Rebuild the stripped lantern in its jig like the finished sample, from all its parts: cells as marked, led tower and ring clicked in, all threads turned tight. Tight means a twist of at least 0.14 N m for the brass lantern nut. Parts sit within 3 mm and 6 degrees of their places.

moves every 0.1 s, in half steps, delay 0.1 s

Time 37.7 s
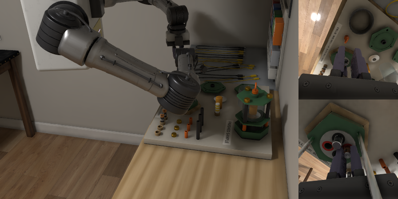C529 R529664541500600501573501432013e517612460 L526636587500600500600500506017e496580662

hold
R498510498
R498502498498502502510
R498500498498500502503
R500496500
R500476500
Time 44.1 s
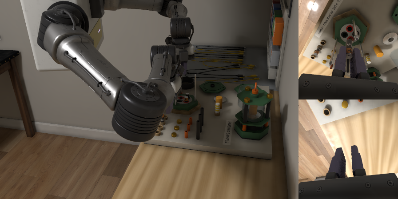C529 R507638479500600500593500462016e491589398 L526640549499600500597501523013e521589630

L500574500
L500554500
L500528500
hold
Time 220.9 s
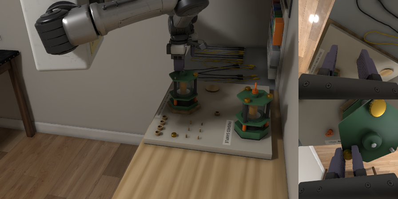C529 R525637559500600500471500404017e526549488 L538645613500600500600500508042e482581670

R502502500500616500500
R502500500500608500510e492482515
R502500500500568500508
R502500500500526500500
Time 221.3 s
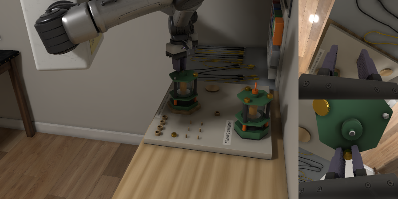C529 R525637559500600500412500453017e525545491 L538646613500600500600500508042e482581670

hold
hold
hold
R500500500500492500500
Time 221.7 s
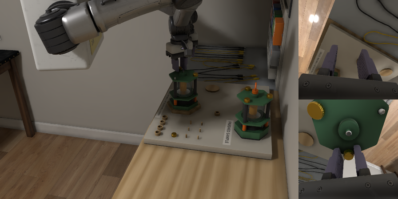C529 R525637559499600500409500458025e525544492 L538645613500600500600500508042e482581670

R500500500500452500500
R500500500500408500500e505514492
R500500500500386500500
R500500500500380500500
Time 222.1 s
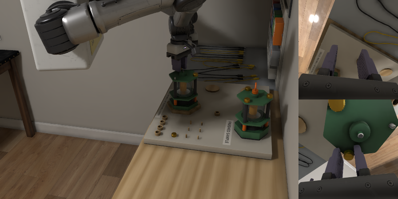C529 R525637559499600500437500423025e525546490 L538645613500600500600500508042e482581670

R500500498500380500500e507522487
R500500500500382500500
R500500500500382500500e503510494
R500500500502380500500
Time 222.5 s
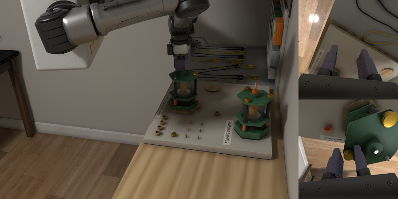C529 R525637559499600500519500402025e527551488 L538645613500600500600500508042e482581670

R500500500502380500500
R500500500500380500500e502512496
R500500500500380500500
R500500502500382500500
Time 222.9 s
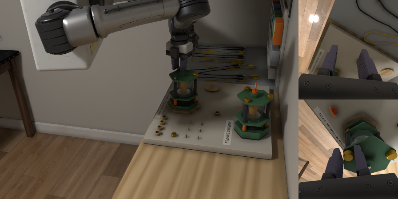C529 R525637559500600500588500452025e528554486 L538645613500600500600500508042e482581670

R500500500500382500500e503512494
R500500500500380500500
R500500500500380500500e500504496
R500500500502380500500
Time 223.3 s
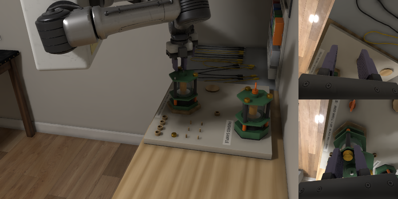C529 R525637559499600500593501536025e528556485 L538645613500600500600500508042e482581670

R500500500502380500500e503508494
R500500500500380500500
R500500500500382500500e500502500
R500502500500382500500
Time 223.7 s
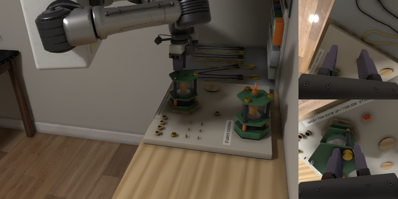C529 R525637559499600500532500595025e528558484 L538645613500600500600500508042e482580670

R500498500500380500500
R502498500502380500500e500502496
R500500500502382500500
R498500498500380500487
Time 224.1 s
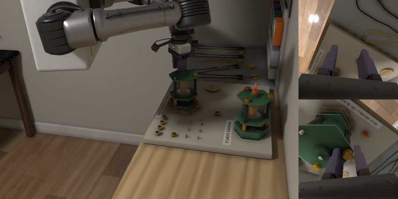C529 R525637559499600500448500586025e528559484 L538645613500600500600500508042e482582670

R500500500500380500500e500504498
R500502500500388500500
R500500500500430500500
R500498500500474500500
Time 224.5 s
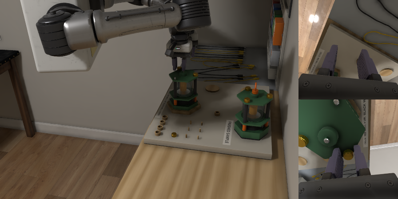C529 R525637559500600500402500521021e529560483 L538645613500600500600500508042e482582670

hold
hold
R500500500500500500494
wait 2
R500500500500550500500
R500500500500598500500e500498500
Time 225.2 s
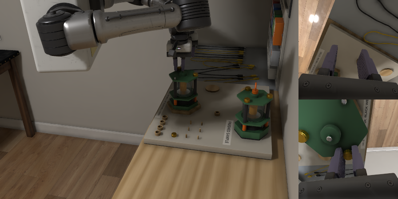C529 R525637559500600500401500516018e529561483 L538645613500600500600500508042e482582670

R500500500500618500500
R500500500500620500500e500492502
R500500500500620500500
R500500502500620500500e497486506
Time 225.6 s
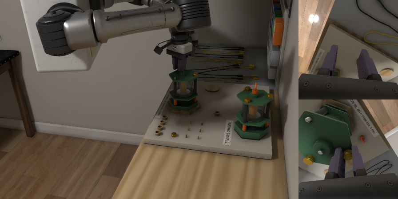C529 R525637559499600500441500581017e529560483 L538645613500600500600500508042e482582670

R500500502500620500500
R498500502500620500500
R500500502500620500500e500492504
R500500502500620500500
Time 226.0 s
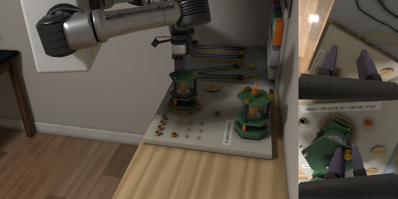C529 R525637558500600500525500597017e528558484 L538645613500600500600500508042e482583670

R500500502500620500500e497486508
R498500502500620500500
R500500502500620500500e497488506
R500500502500620500500
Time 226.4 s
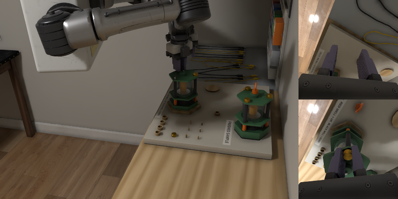C529 R525637558500600500590500543017e528556485 L538646613500600500600500508042e482582670

R500500502500620500500e497486508
R500500502500620500500
R500500500500620500500e495482510
R500500500500620500500
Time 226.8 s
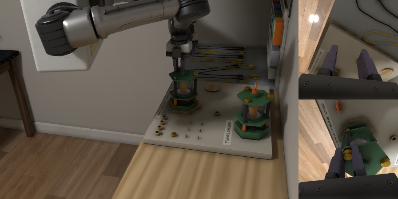C529 R525637559500600500591500458017e527553486 L538645613500600500600500508042e482582670

R500500500500622500500e495482510
R502500502500622500500
R502500502500620500500e493478513
R502500500500620500500
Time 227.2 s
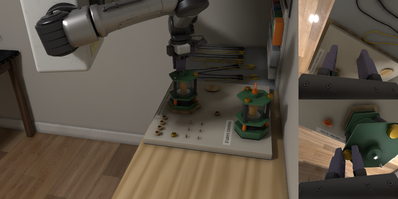C529 R525637559500600500525500403017e526550488 L538645613500600500600500508042e482582670

R502500500500620500500
R502500500500620500500e502504496
R502500500500620500500
R500500500500612500510
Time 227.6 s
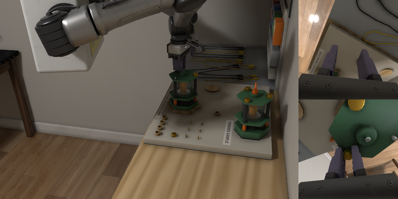C529 R525637559499600500441500419017e525547490 L538645613500600500600500508042e482582670

R500500500498572500508
hold
R500500500500504500500
R500500500500492500500
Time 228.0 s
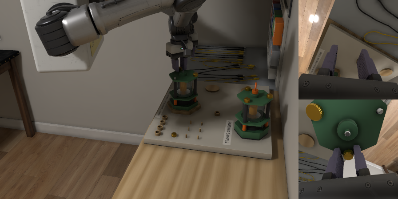C529 R525637559499600500408499460027e525546490 L538645613500600500600500508042e482582670

R500500500500450500500e502506496
R500500500500406500500
R500500500500384500500e505516490
R500500500500380500500
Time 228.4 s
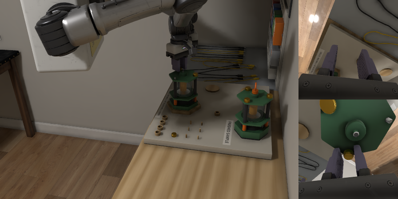C529 R525637559500600500427500432025e526548489 L538645613500600500600500508042e482582670

R500500500502380500500
R500500500502380500500e505516488
R500500500500380500500
R500500500500380500500
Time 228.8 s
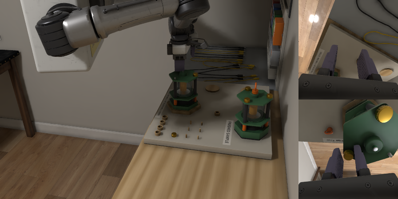C529 R525637559499600500506500400025e527552487 L538645613500600500600500508042e482582670

R500500500500380500500e503512494
R500500500500380500500
R500500500500380500500
R500500500500380500500e503512494
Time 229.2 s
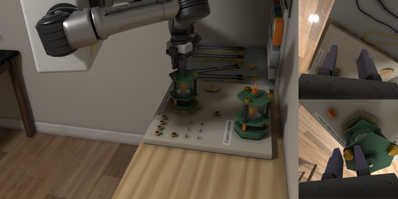C529 R525637559500600500581500441025e528555485 L538645613500600500600500508042e482582670

R500500500500380500500
R500500500500380500500e500504498
R500500500500380500500
R500500500502380500500
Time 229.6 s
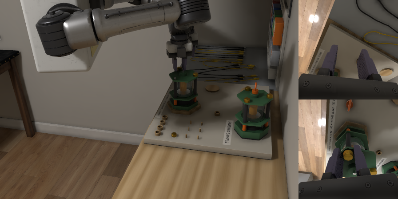C529 R525637559499600500597501524025e528557484 L538646613500600500600500508042e482583670

R500500500502380500500e503510494
R500500500500380500500
R500500502500380500500e500502502
R500500500500382500500
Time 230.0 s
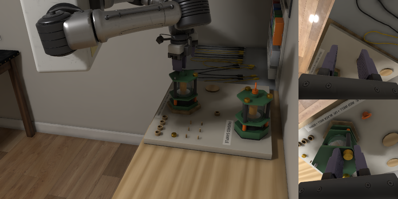C529 R525637559500600500543500590025e528559483 L538645613500600500600500508042e482582670

R500500500500380500500
R500500500502380500500e500504496
R500500500502380500500
R500498500500380500487
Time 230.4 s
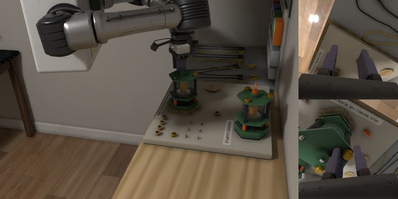C529 R525637559499600500458500591025e529561483 L538645613500600500600500508042e482583670

R500498500500380500500e500502498
R500500500500388500500
R500502500500428500500
hold
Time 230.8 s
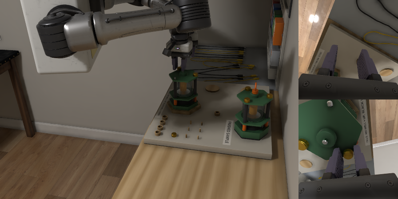C529 R525637559500600500404500528020e529562483 L538645613500600500600500508042e482583670

hold
hold
R500502500500500500494
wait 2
R500502500500550500500
